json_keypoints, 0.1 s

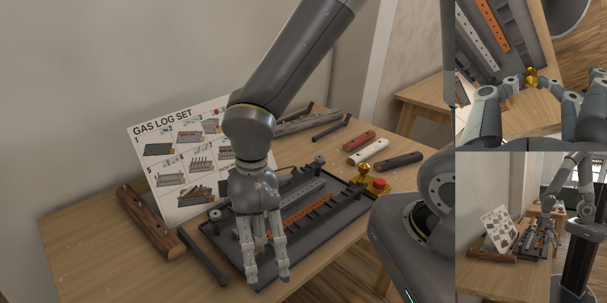R 378 -118 130, 0 1 -100, -14 99 1, 23, tips 0 -24 175, 30 114 166, 0 22 178, -30 114 166. Base. Camera 425 351 644, -1 -84 -54, -100 5 -6
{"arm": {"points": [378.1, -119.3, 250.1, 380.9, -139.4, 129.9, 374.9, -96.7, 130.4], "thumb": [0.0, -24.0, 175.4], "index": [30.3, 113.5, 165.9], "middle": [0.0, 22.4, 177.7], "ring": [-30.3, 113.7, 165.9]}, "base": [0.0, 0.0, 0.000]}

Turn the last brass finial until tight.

{"arm": {"points": [378.5, -119.7, 251.1, 374.6, -132.0, 130.9, 383.1, -104.8, 131.2], "thumb": [0.0, -9.7, 169.9], "index": [30.3, 105.6, 170.9], "middle": [0.0, -0.7, 168.4], "ring": [-30.3, 105.8, 170.9]}}
